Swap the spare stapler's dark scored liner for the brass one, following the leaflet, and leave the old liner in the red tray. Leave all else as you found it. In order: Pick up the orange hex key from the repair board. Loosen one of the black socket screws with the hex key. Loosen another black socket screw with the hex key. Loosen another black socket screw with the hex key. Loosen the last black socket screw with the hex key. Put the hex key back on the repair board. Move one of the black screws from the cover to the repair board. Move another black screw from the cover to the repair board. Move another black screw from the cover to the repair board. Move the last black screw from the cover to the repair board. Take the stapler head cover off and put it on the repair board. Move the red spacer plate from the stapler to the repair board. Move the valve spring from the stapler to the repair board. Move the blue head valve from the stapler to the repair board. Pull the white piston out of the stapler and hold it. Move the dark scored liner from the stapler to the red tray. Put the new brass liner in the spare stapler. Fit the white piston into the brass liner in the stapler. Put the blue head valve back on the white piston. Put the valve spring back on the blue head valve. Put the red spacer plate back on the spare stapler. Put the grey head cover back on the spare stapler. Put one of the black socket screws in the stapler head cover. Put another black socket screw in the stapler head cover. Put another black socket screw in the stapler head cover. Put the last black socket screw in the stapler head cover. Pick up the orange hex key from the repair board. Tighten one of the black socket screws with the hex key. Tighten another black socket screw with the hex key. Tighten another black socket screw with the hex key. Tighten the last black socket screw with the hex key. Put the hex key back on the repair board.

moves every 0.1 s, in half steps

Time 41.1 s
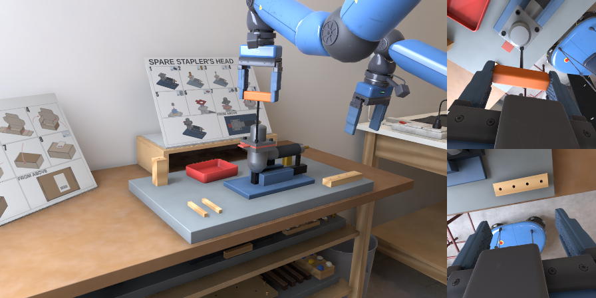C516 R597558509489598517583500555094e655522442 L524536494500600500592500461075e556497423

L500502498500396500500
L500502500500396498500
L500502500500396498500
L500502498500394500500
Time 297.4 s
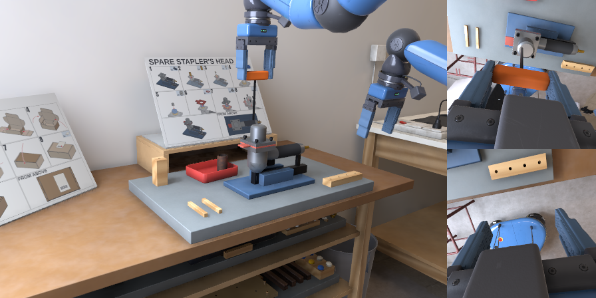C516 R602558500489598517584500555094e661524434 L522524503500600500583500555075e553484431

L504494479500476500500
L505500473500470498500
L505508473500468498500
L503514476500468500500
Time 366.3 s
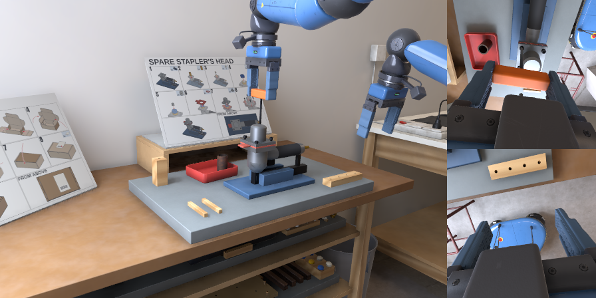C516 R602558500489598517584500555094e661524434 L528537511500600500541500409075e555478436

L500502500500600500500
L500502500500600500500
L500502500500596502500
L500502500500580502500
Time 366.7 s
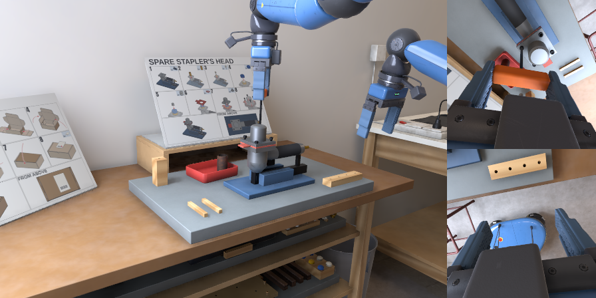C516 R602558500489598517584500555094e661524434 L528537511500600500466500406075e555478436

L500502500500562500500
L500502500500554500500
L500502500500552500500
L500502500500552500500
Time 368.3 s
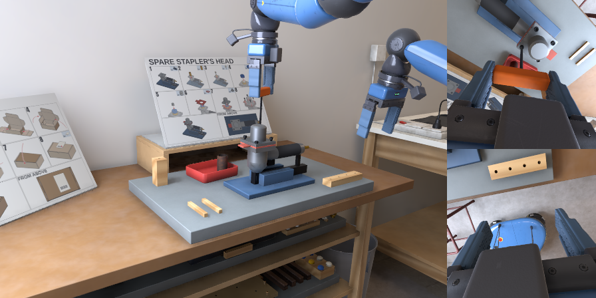C516 R602558500489598517584500555094e661524434 L528535511500600500459500409075e555478436

L500500500500396500500
L500500500500396500500
L500498500500398500500
L500498498500396500500
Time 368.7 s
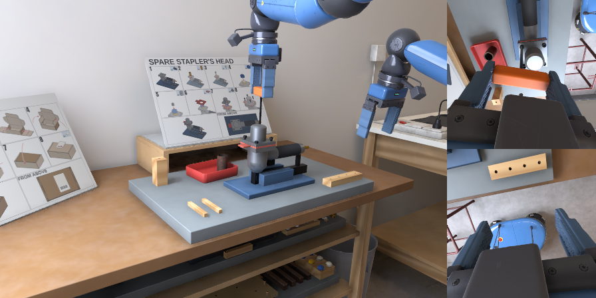C516 R602558500489598517584500555094e661524434 L527536511500600500537500407075e555478436

L500498498500396500500
L500500498500396500500
L500500500500396500500
L502500500500396500500
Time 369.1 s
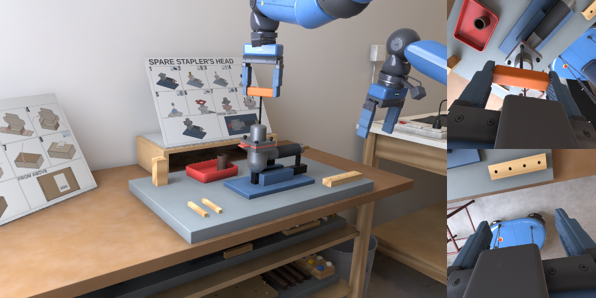C516 R602558500489598517584500555094e661524434 L527536511500600500593500462075e555478436

L502498500500396500500
L502498498500398498500
L500498498502398500500
L500500500500396500500
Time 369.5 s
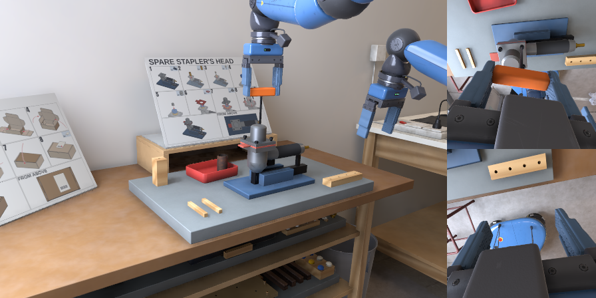C516 R602558500489598517584500555094e661524434 L527536511500600500592500540075e555479436

L502500500500396498500
L502498500500396500500
L500498500500396500500
L500498500500398500500
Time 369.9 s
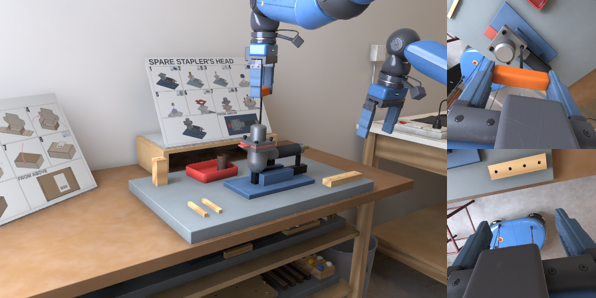C516 R602558500489598517584500555094e661524434 L528536511500600500534500594075e555478436

L500500500500396500500
L502500500500396500500
L500498500500396500500
L500498500500396500500
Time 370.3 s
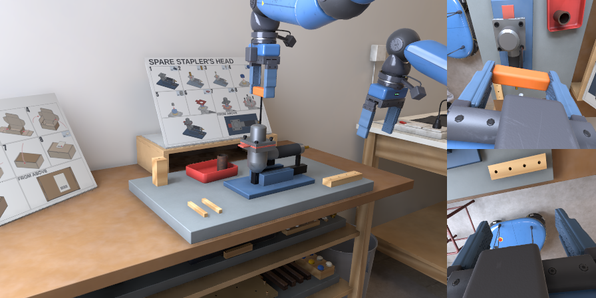C516 R602558500489598517584500555094e661524434 L528536511500600500456500590075e555478436

L500498500500398500500
L500500500500404500500
L500504500500440500500
L500506500
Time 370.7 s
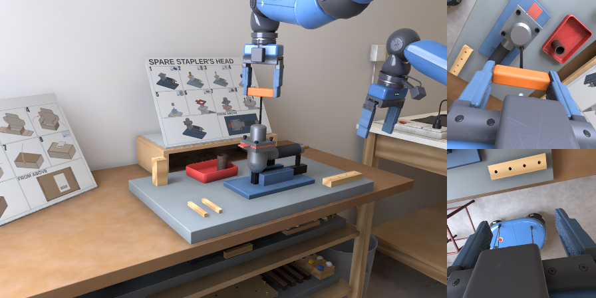C516 R602558500489598517584500555094e661524434 L528536511500600500410500544075e555478436

L500506500
L500506498500500502500
L500504498
hold
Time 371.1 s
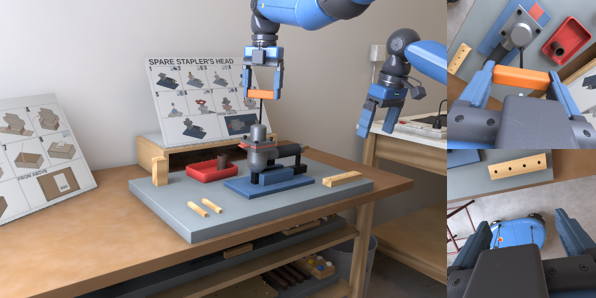C516 R602558500489598517584500555094e661524434 L528537511500600500410500543075e555478436

L500502500500500500500
hold
L500502500500504500500
L500502500500522500500
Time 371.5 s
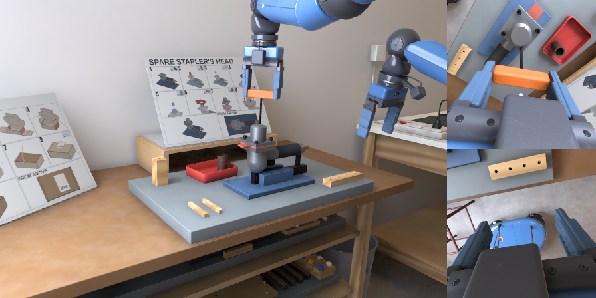C516 R602558500489598517584500555094e661524434 L528537511500600500411500546075e555478436

L500502498500542500500
L500502498500550500500
L500502500500552500500
L500502500500552500500
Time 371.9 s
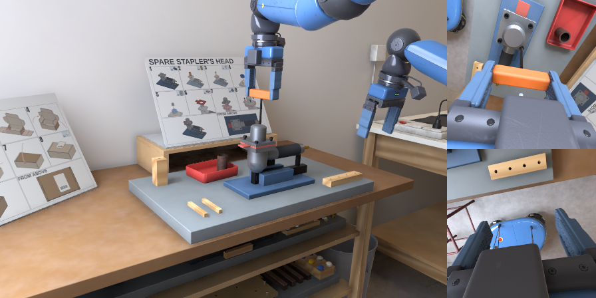C516 R602558500489598517584500555094e661524434 L528537511500600501435500576075e555479436

L500502498500552500500
L500502498500552500500
L500502500500552500500
L500502500500554500500
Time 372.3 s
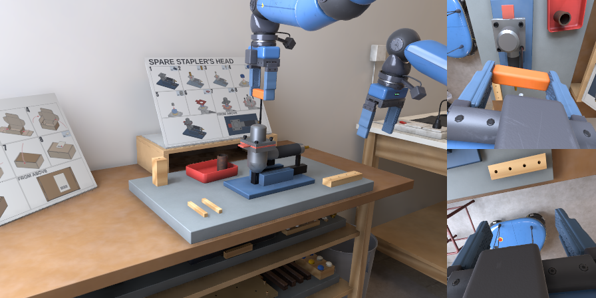C516 R602558500489598517584500555094e661524434 L528537511500600501469500595075e555479436

L500502500500554500500
L500502500500554502500
L500502498500552502500
L500500500500500500500
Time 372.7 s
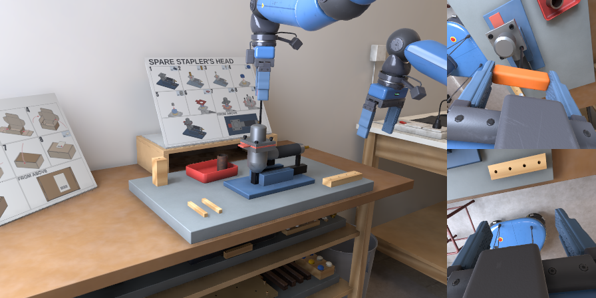C516 R602558500489598517584500555094e661524434 L528537511500600500501500600075e555479436

hold
hold
hold
hold
hold
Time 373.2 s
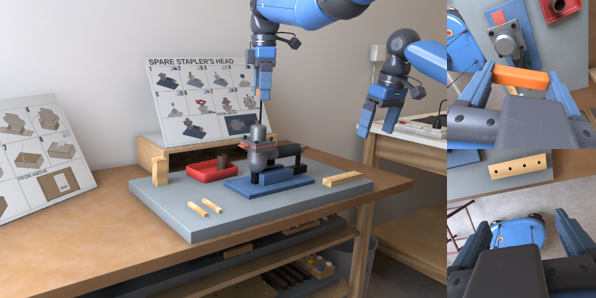C516 R602558500489598517584500555094e661524434 L528537511500600500493500600075e555479436

L500500500500494500500
L500496498500488500500
L500484498
L504474498498494500500
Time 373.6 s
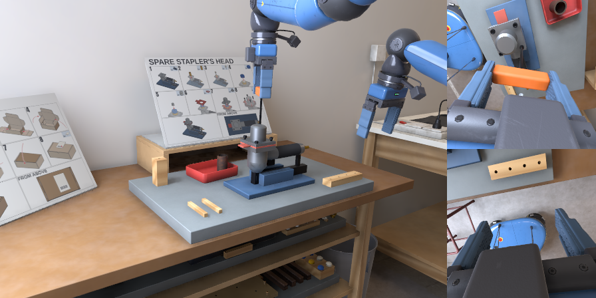C516 R602558500489598517584500555094e661524434 L528535511500600500487500599075e555479436

L517480492498482500500
L531492485500470500500
L533500474500464500500
L527498467500464500500
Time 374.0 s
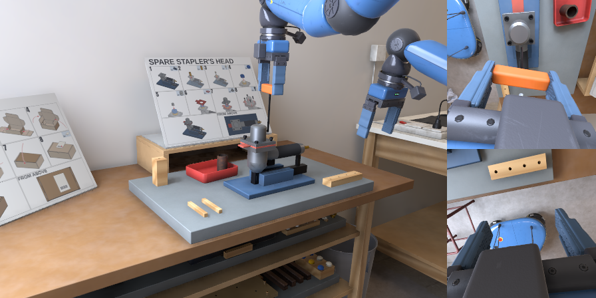C516 R602558500489598517584500555094e661524434 L534533507500600500465500593075e559485433

L514500462500464500500
L504500461500462500500
L499500476498454498500
L499500492498450498500
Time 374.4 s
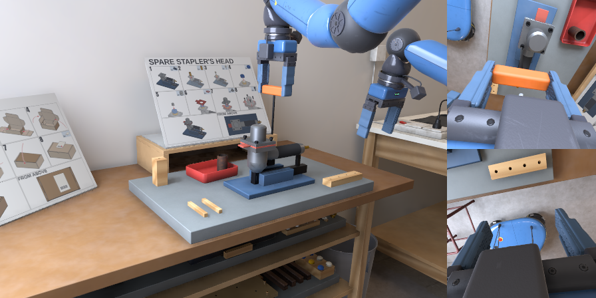C516 R602558500489598517584500555094e661524434 L535533501500600500436500577075e560493427

L500500500500468500500
hold
L500500502500498500500
L500498500
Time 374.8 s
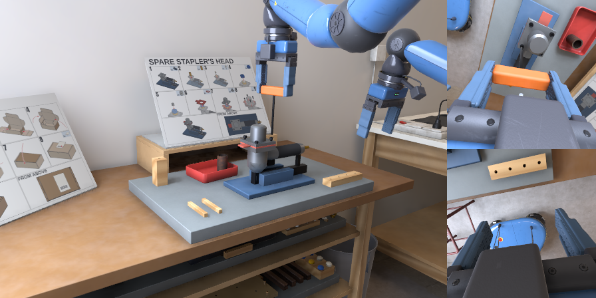C516 R602558500489598517584500555094e661524434 L535533501500600500429500570075e560493427

hold
L500500498
L500508500
L500516500
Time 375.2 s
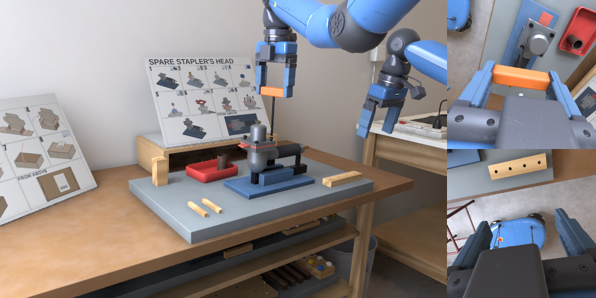C516 R602558500489598517584500555094e661524434 L535535501500600500429500570075e560493427

L502514500
L502508500
hold
L500502500500500500500
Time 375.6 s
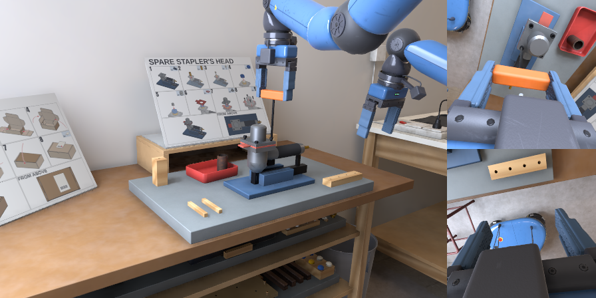C516 R602558500489598517584500555094e661524434 L535536501500600500429500570075e560493427

hold
hold
L500502500500546500500
L500502498500592500500
